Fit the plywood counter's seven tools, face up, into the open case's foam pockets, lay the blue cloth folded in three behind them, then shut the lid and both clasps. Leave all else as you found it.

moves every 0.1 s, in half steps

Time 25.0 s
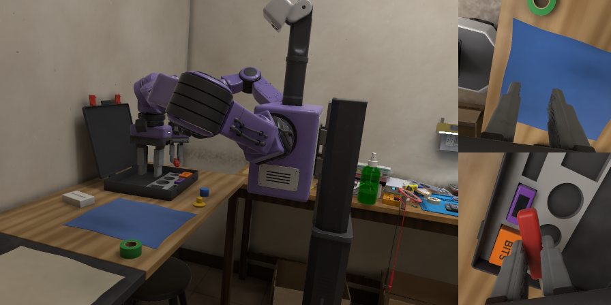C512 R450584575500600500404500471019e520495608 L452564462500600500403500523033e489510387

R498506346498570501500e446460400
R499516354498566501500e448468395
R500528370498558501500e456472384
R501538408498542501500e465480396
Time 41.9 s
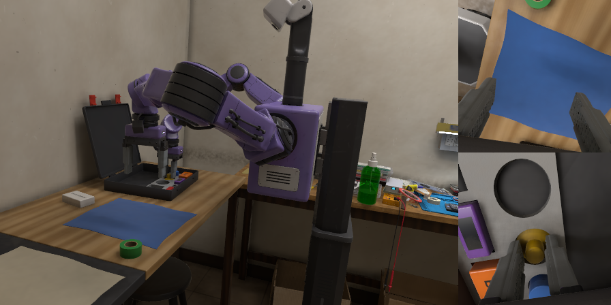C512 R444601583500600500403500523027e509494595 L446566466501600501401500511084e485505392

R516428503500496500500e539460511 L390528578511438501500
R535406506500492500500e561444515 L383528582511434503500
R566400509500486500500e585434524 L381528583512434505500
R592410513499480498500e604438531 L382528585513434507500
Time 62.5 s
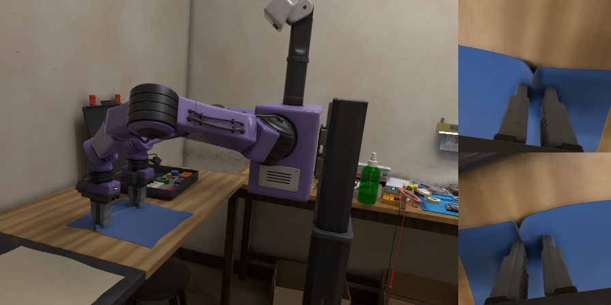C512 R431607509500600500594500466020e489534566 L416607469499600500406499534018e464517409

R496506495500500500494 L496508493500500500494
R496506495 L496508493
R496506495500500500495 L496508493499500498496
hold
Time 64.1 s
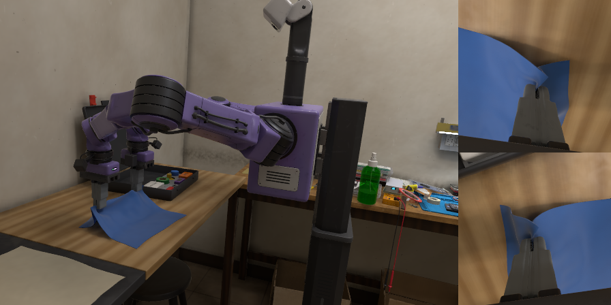C512 R431592508499600499594501465002e490527567 L416592468499600501406499534002e468513406

R506378498 L506376498
R508374500503500503500 L510372497501500502500
R510372497 L509370495501500502500
R510372499501500504500e514438491 L509370495501500504500
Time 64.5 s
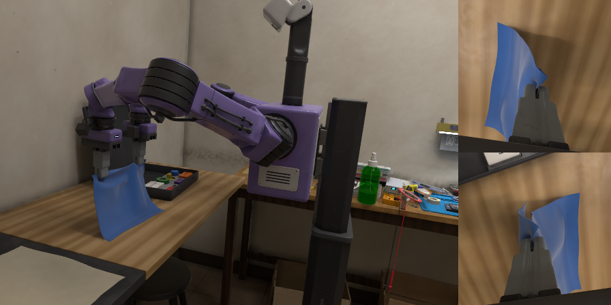C512 R432566507497600501594503465002e492514567 L417567467497600502406497534002e473505403

R509374501501498504500e518444490 L506372500e521458502
R510386524e519448509 L509384522499498504500e514456519
R510402551503498503500e522452531 L512400551e504452539
R510436587503498503500e523468566 L515432583499496504500
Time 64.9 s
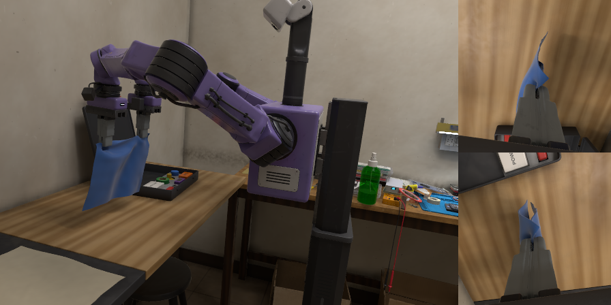C512 R434546512494600501594506466002e495505569 L419547472495600502406494533002e476497406

R510466614501496504500e522484592 L515464610501496502500
R509490629501494502500e528498604 L516488625501494504500
R507500632503494501500e531506601 L515500629
R509502629503496501500e536510596 L514502627501494504500
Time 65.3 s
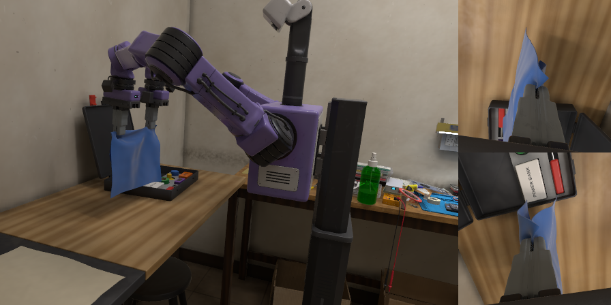C512 R435544535492600502595508470002e500503587 L422544494493600502405493531002e472490421

R511502629503496501500e538512589 L516502627
R511500629503496501500e543516583 L516502627503494503500
R509502631503494501500e545516576 L517502629503494503500
R509502629503494501500e545520570 L516502627502494506500
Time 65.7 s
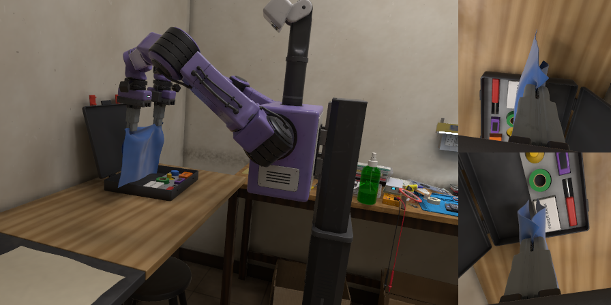C512 R436544558490600502596510472002e508506603 L424544517491600502404491527002e469487439

R508502625503496501500e545522564 L515502623
R509502617503496501500e542522556 L515502615501496504500
R509500608503496503500e540516546 L514502607501496504500
R506502594e535516537 L510504593
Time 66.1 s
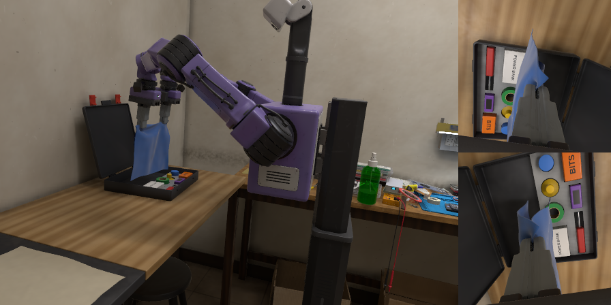C512 R437544577489599502596511475002e515510614 L426544535490599502404489525002e469489459

R504502580503498501500e528516529 L508504579503496503500
R503504564503498501500 L505506563
R501504552503498503500 L503506549501498504500
R499508536 L500510534501498504500
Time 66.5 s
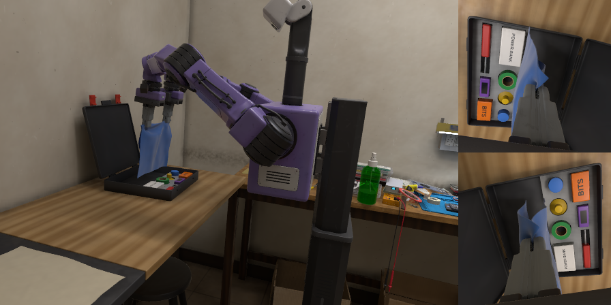C512 R438545590487599503596513476002e520512618 L427545549488599503404488523002e471492471

R496508522501498504500 L498510521
R497506509 L497506509501500504500
R497502503
hold
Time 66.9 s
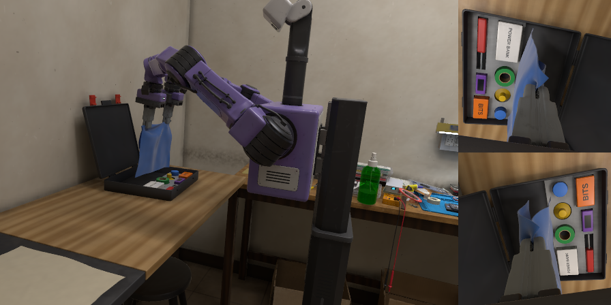C512 R437546592486599503596514477002e521514619 L427546551486599503404486523002e471493474

hold
hold
hold
hold
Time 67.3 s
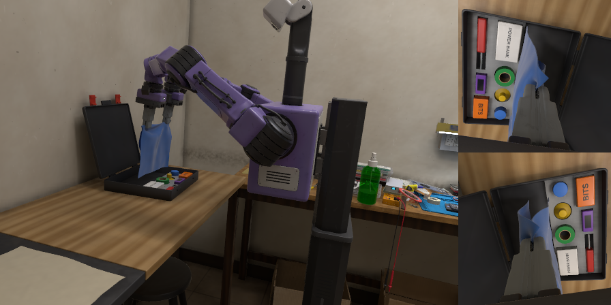C512 R437546593486599503596514477002e521514619 L427546551486599504404486523002e471493474

L499502498
hold
hold
hold
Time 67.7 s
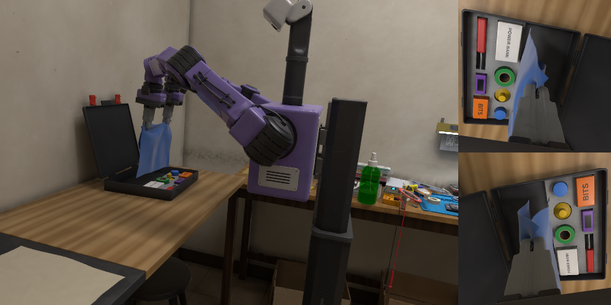C512 R437546593486599503596514477002e521514619 L427546551486599504404486523002e471493474

hold
R498510501 L497510499
R494520500503502501500 L493522498
R488540502503502503500 L485542500499498504500
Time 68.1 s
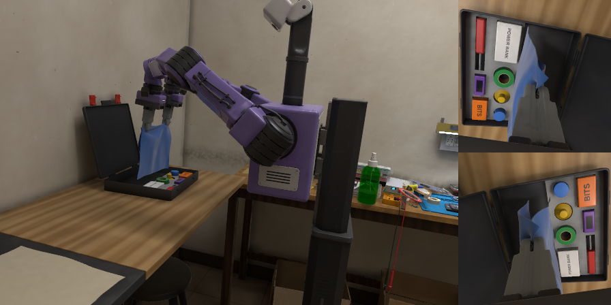C512 R437548593486599503596515477002e520514619 L427548551486599504404485523002e471493474

R480556504504502507500 L478558503500498506500
R469568509503500510500e494542506 L468566506501500510500
R458568513504500511500e490546503 L457568509502500512500
R446564515502500514500 L447564512503500516500
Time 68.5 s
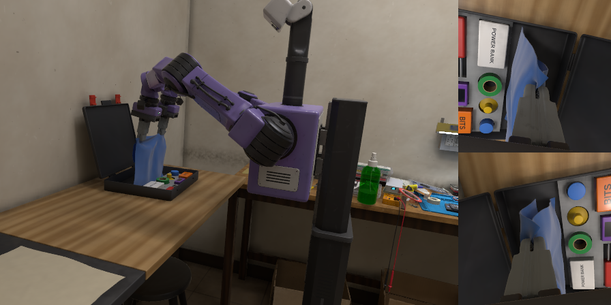C512 R430560594480598505595520477002e519520620 L420560553480598504405480522002e469498475

R440558515505500515500 L437560513505500515500
R438558515505500515500 L437558513505500515500
R440558515505500515500 L439560513504500513500
R444562515504500513500 L441562512502500512500
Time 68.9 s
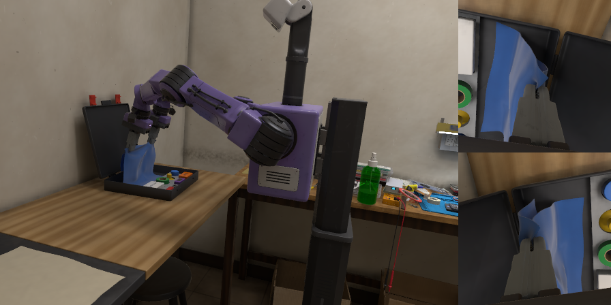C512 R419571597472596507593529477002e515526618 L410571555472596507407472522002e467505479

R446564515504500511500e476536482 L445566511502500512500
R448566514503500510500e475542481 L447568510502500512500
R454568512503500510500 L452568509503500510500
R479570507502500508500 L476570503502500508500e492546509
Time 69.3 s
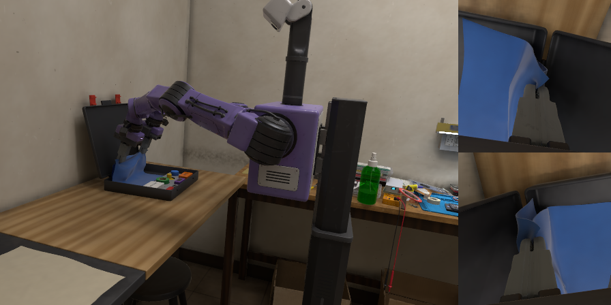C512 R410583599467594508592534478002e510533614 L401583557467594508408466522002e466516484

R506572500502500506500 L505572496
R536566493 L532568490499500504500
R553558488501500504500 L550558485
R564552484 L561552481499500503500
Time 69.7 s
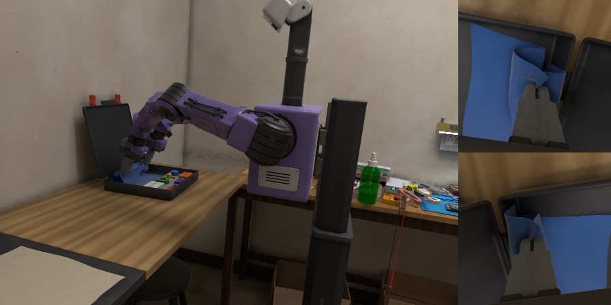C512 R416594598465593509591537478002e515537618 L406594556465593508409464522002e465517483

R566548484 L567548479
R562544485500500500500e542516529 L563544480501500502500
R556538485e539516524 L555538481
R543528489 L541528485e503484495
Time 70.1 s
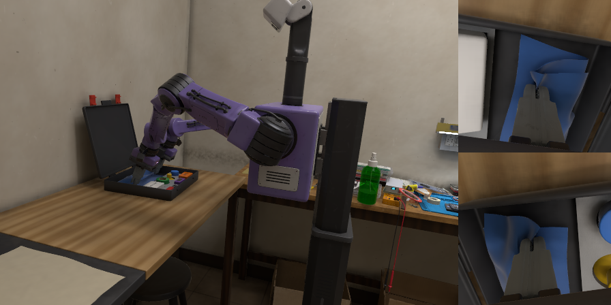C512 R427602595464593509590537479002e522540623 L417602553464593509410463522002e466511481

R529518493 L530520489e501492497
R518512497
hold
hold
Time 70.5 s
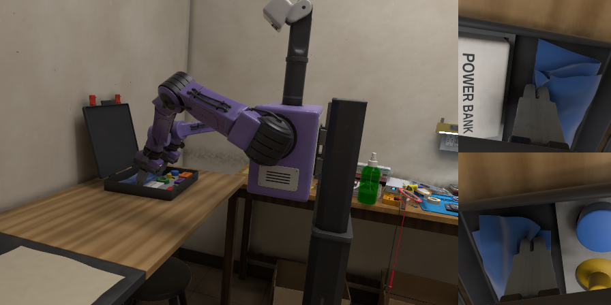C512 R430604594464593509590537479002e525541625 L420603553464593509410463522002e466510480

L501502497
hold
R501500502501500502517 L501502497498498501517
hold
hold
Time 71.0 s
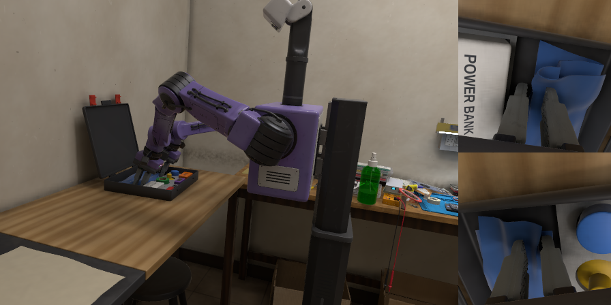C512 R430603594463593509590538479019e525541625 L420604552464593508410463521019e466510481

hold
R501498497 L502498499
R509480495 L508480498
R517452493500502500500 L517458495
R522412489494510500500 L532424482
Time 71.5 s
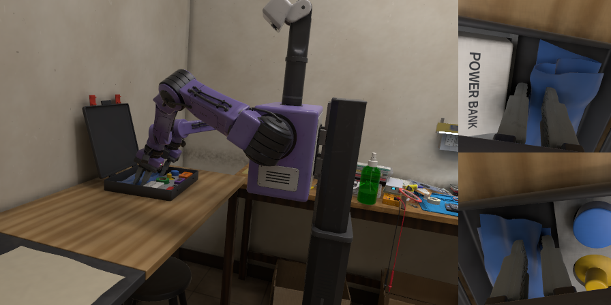C512 R431602594464593509590537479019e526539626 L421602552464593508410463521019e467507480

R520380483487520500500e511454507 L546404460499500496500e514418445
R504362478477536499500e497450499 L550402430498500492500e512412419
R481360472466550500500e482450489 L550414405496500489500e510420398
R459368469459558504500e471452482 L544434386496500487500
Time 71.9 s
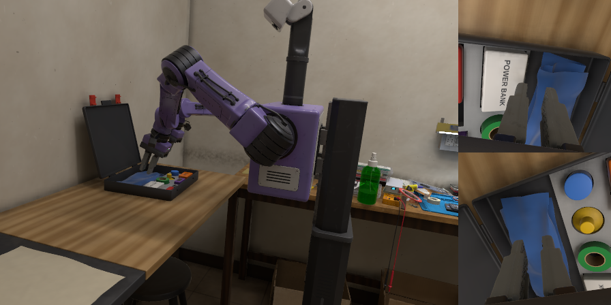C512 R433578591465593504584534457019e527530626 L430584542467594507409466522019e469492467

R447378470457562509500e470454478 L541448374495500483500
R441388472456562514500e472458477 L538462367495500483500
R438392475458562519500e472466477 L539468362494500481500
R434394477462562525500e476466478 L536472361495500483500
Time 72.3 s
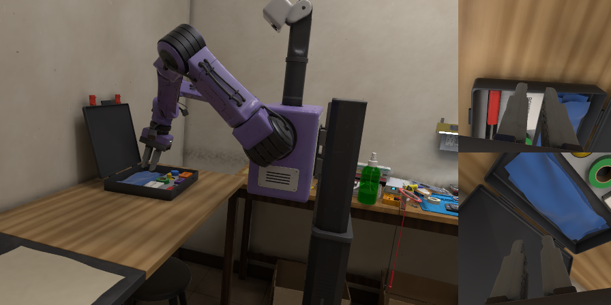C512 R422557586457590494557522421019e521523622 L437576519475597506406475522019e472483444

R433396479465560530500e476468478 L536472361494500481500
R431396482470558532500e478466476 L536474361494500481500
R430396484474558537500e477468474 L536474361494498481500
R426398485479558540500e473466467 L536474361494500481500
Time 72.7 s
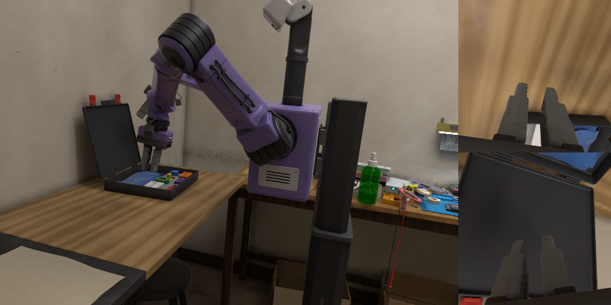C512 R410538582440580496520511403019e517517618 L444571494486599503404485523019e479483419

R423402488482556543500e469466460 L537472363494500481500e553546368
R416414493488552541500e461468449 L535474370493500483500e547576368
R413430498493546538500e455474443 L531478384493500485500e536600380
R423460503498534528500e459488448 L525484411494500487500e525596411
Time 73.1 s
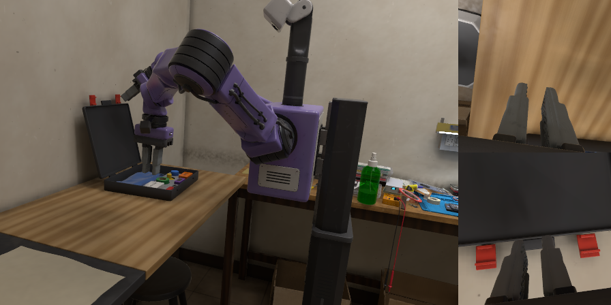C512 R396522580424563512486502401019e510511609 L450566470495600501403495523019e488496395

R441484506502520518500 L515490439e516574443
R467502508 L509496468496500495500
L504498486
R499502504501500502500
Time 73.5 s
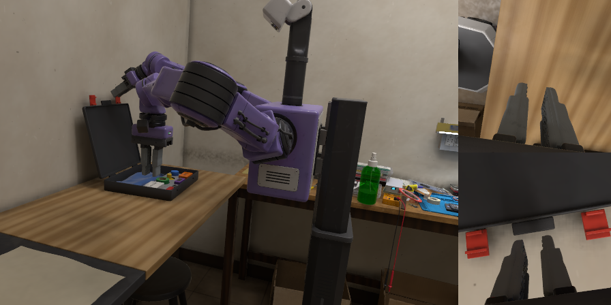C512 R388520581420557519477500403019e506510603 L452564462499600500403499523019e490506387

hold
hold
hold
hold
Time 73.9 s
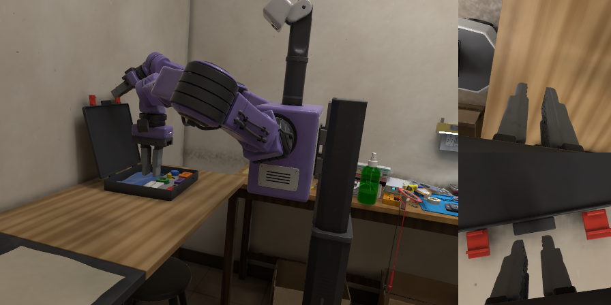C512 R388520581420557519477500403019e506511603 L452564462499600500403500523019e490506387

R494504502500500500540
R490508503500500500540
R480514504500500500540
R473518506
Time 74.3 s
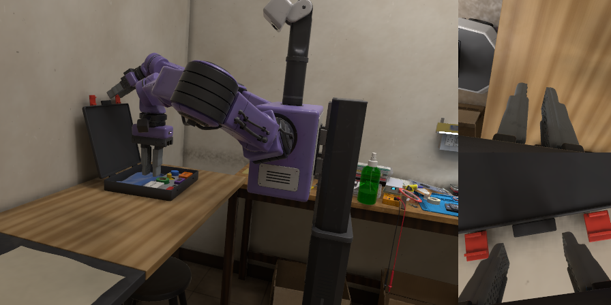C512 R386521581420557519477500403077e505511602 L453564462499600500403500523019e490506387

R465524509
R461528510
R463526509
R469522508
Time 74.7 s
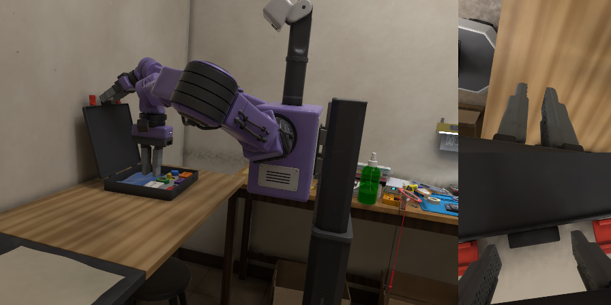C512 R379526583420557519477500403080e501513597 L452564462499600499403500523019e490506387

R478516505
R487510504
R494504502
hold
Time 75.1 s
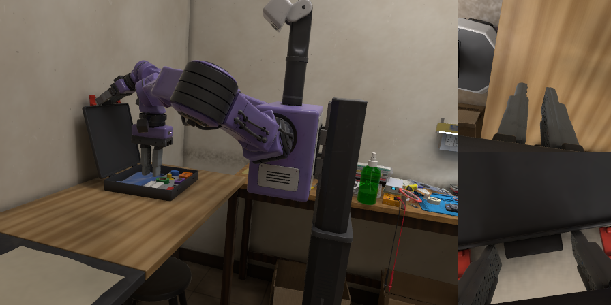C512 R376528584420557519477500403080e499514595 L452564462499600499403500523019e490506387

hold
R500500500498500501474
hold
hold
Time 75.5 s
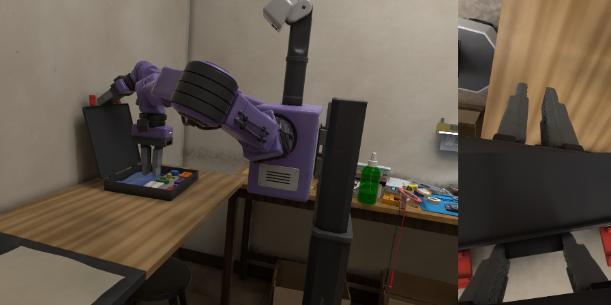C512 R376528584420557519477500403060e499515595 L452564462499600500403500523019e490506387

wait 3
R503500501
R514496498499500498500
R531492492499500496500e513496523
R560486485498500492500e528490542
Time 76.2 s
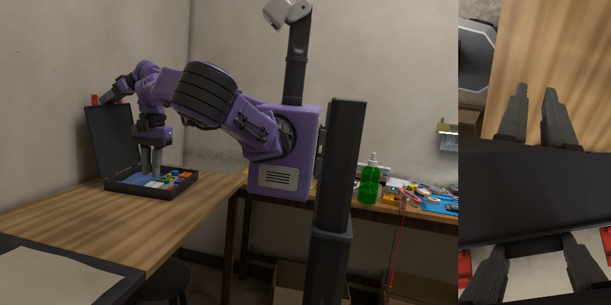C512 R379528583421558519477500403060e501514597 L452565462500600500403500523019e490506387

R586484480496500489500e537488553
R605488474498500486500
R614496471497500484500
R618504470497500482500
